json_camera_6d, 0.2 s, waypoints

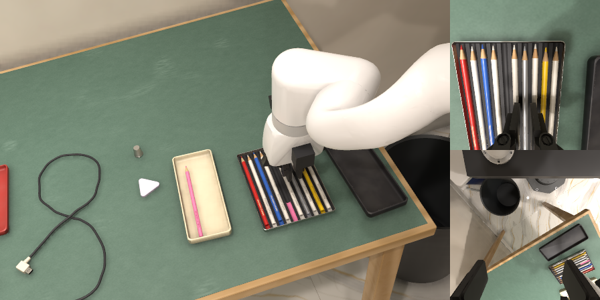R 395 -237 896, 11 64 76, -31 74 -59, 89. L 125 31 1017, 8 55 83, 96 -26 8, 13. Camera 846, -11 -64 -76
{"right": {"position": [0.395, -0.237, 0.896], "rotation": [0.945, 0.173, -0.279, -0.311, 0.745, -0.591], "gripper": 0.089}, "left": {"position": [0.125, 0.031, 1.017], "rotation": [-0.260, -0.792, 0.552, 0.963, -0.258, 0.084], "gripper": 0.013}}

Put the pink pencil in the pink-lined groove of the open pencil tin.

{"right": {"position": [0.394, -0.236, 0.896], "rotation": [0.945, 0.173, -0.279, -0.311, 0.745, -0.591], "gripper": 0.089}, "left": {"position": [0.097, 0.025, 1.000], "rotation": [-0.255, -0.786, 0.563, 0.964, -0.251, 0.086], "gripper": 0.013}}
